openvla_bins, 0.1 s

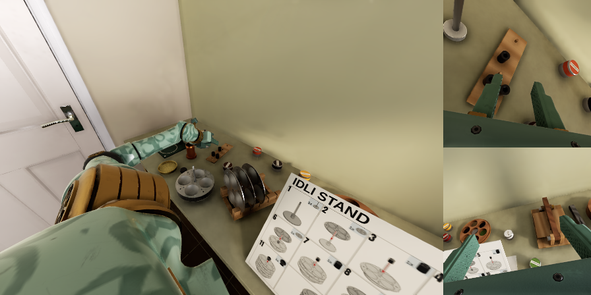R 454 156 -84, 63 7 78, 69 40 -60, 110. L -48 -21 786, 51 22 83, 86 -11 -50, 40. Base. Head 59 34. Camera 537, 0 -83 -56

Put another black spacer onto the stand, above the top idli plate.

128 128 128 128 128 128 255 133 126 138 133 122 140 94 128 128 128 128 128
